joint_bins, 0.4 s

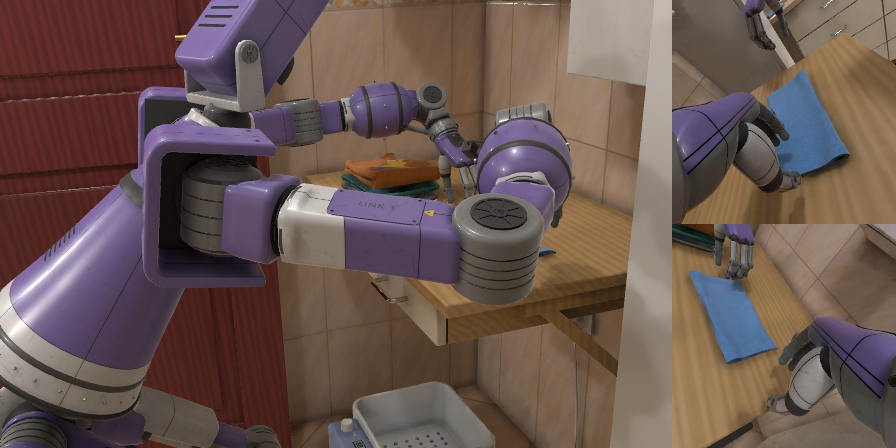R joints 118 38 -71 99 73 -64 18, 603 -40 879, 6 7 -100, 73 68 9, 43, tips 15 18 124, 21 76 125, 4 76 125, -13 76 122. L joints 119 48 -76 56 122 -80 -73, 625 278 832, 3 -10 -99, -22 97 -11, 44, tips 15 -17 124, 21 -76 125, 4 -77 125, -13 -77 122. Torso joints 258. Base. Camera 19 -978 1268, 25 91 -33, 96 -28 -5

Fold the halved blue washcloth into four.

129 136 127 132 142 132 111 114 128 128 128 128 128 128 128 128 128 128 128 128 123 115 130 103 131 109 96 118 128 128 128 128 128 128 128 128 128 128 128 128 128 128 128 128
